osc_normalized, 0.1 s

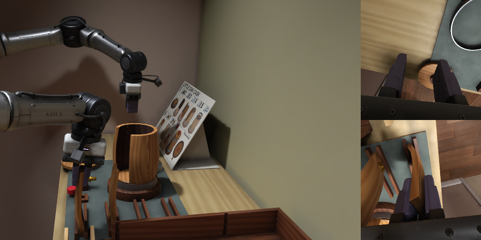R 426 -389 158, -14 -1 -99, -99 -2 14, 13. L 605 121 211, 0 14 -99, 0 -99 -14, 40. Base. Camera 446 -1243 548, 24 93 -27, 97 -23 6

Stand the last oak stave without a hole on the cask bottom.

[0.001, -0.001, 0.006, 0.000, 0.000, 0.000, 1.00, 0.000, 0.000, 0.000, 0.000, 0.000, 0.000, 0.16, 0.000, 0.000, 0.000]
